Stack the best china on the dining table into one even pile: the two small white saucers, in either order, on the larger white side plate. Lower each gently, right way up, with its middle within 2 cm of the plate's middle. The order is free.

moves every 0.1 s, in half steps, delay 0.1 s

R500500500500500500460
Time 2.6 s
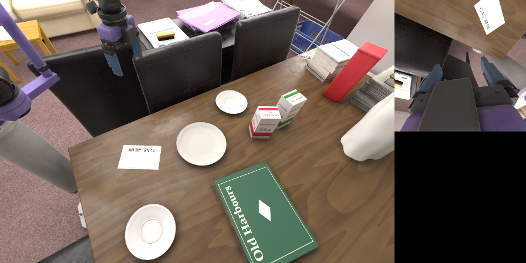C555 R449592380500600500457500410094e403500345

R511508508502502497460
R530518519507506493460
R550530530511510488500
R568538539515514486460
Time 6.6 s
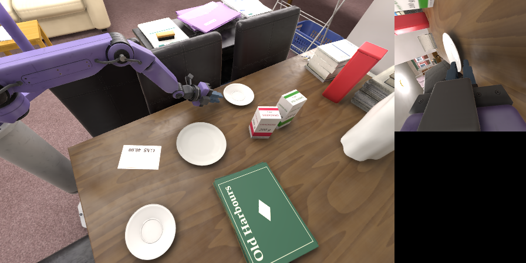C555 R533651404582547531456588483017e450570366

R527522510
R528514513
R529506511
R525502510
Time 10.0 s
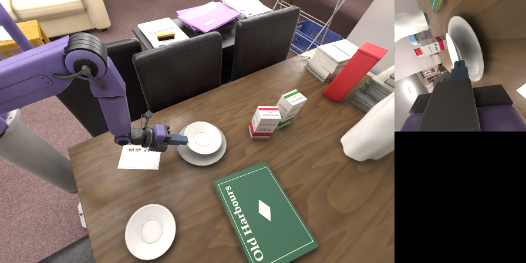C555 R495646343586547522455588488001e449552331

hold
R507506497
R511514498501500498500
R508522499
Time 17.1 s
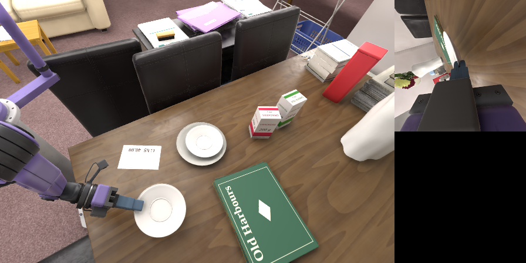C555 R465642286588548492453588505002e438552284

R555500598501488498500
R555500598501488498500
R557498600498488499500
R557498600498488499500
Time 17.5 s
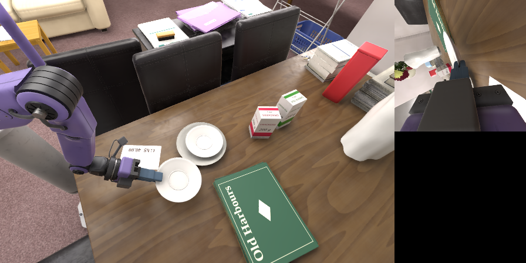C555 R478642308588547500453588500002e446550308

R555498598501488498500
R553500597501488498500
R551502593501488498500
R547504585501490498500
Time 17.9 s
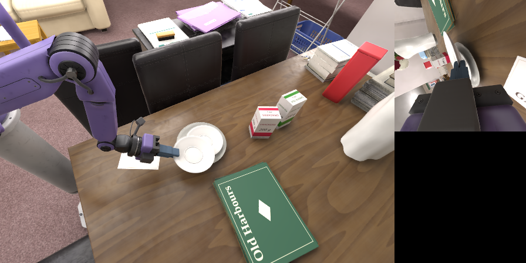C555 R490642330588547508453588496002e448548327

R538504567498492499500
R528502547498494499500
R513500524
R504498508
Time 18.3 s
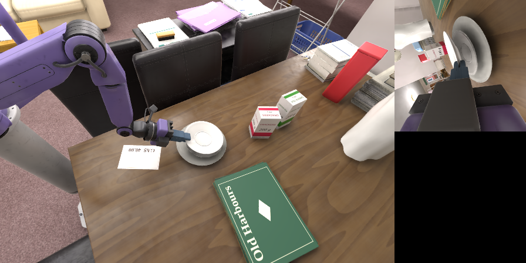C555 R498643345587547513454588493002e449549338

hold
hold
R498510499500500503500
R497520500501500506500
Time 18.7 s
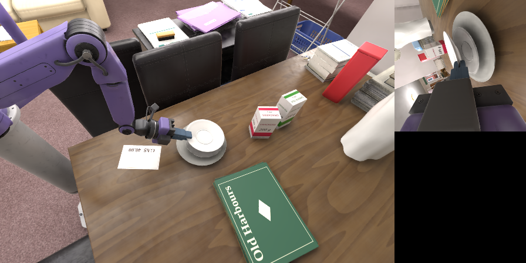C555 R499643346587547513454588493002e448549338

R499522502499500504500
R500522500
R500518500
R500510500500500500510
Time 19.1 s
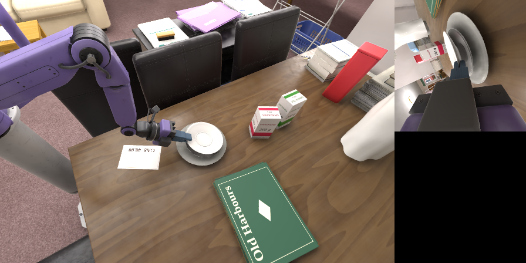C555 R499648346586550513450587492002e450552339

R500504500
hold
hold
hold
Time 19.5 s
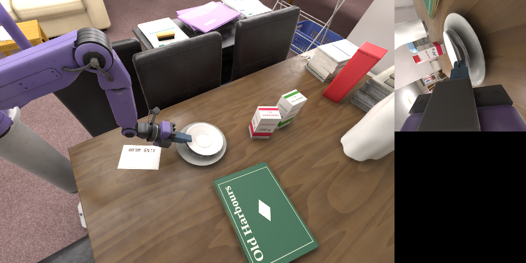C555 R499649346586550513450586492011e450553339

hold
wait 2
R500502500498500513500
R498502499496500527500
R496500499495500531500
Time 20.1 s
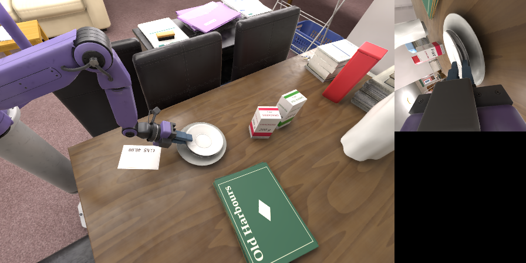C555 R499650346584554513447584492012e450552338

R494500501496500534500
R493502500494500535500
R492502497495500531500
R490504497498500520500
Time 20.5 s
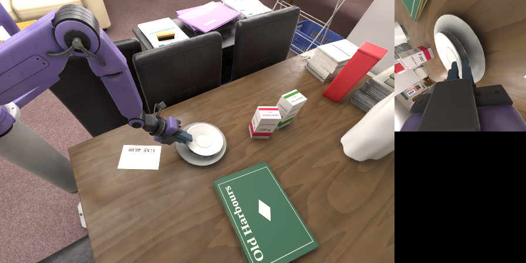C555 R498650346567573510428568489012e448542337

R487504498499500509500
R484500498
R480492498501500498500
R472478495
